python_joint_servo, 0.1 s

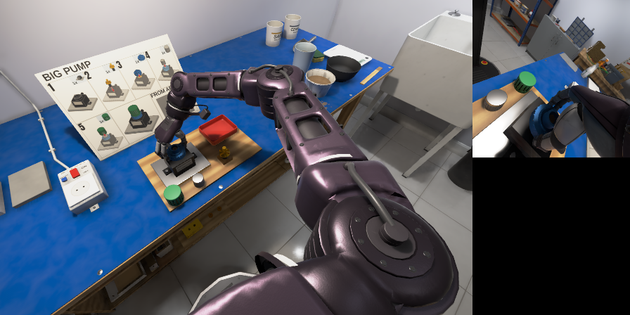R joints 83 36 -99 66 128 -66 -82, 538 -128 94, 0 0 -100, -16 99 0, 51, tips 14 6 105, 20 70 105, 5 70 106, -9 37 47, -19 35 43. Torso joints 627. Base. Camera 111 -47 580, 48 -36 -80, -60 -80 0
arm.servo_j([1.443, 0.633, -1.732, 1.153, 2.231, -1.146, -1.435])
arm.gripper.move(0.051)
arm.move_thumb(0.014, 0.006, 0.105)
arm.move_index(0.020, 0.070, 0.105)
arm.move_middle(0.005, 0.070, 0.106)
arm.move_ring(-0.009, 0.037, 0.047)
arm.move_little(-0.019, 0.035, 0.043)
torso.move(0.627)
base.move(0.000, 0.000, 0.000)

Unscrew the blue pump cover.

arm.servo_j([1.454, 0.516, -1.758, 0.959, 2.287, -1.368, -1.734])
arm.gripper.move(0.035)
arm.move_thumb(0.014, 0.037, 0.099)
arm.move_index(0.018, 0.055, 0.103)
arm.move_middle(0.005, 0.056, 0.102)
arm.move_ring(-0.009, 0.036, 0.047)
arm.move_little(-0.018, 0.035, 0.044)
torso.move(0.626)
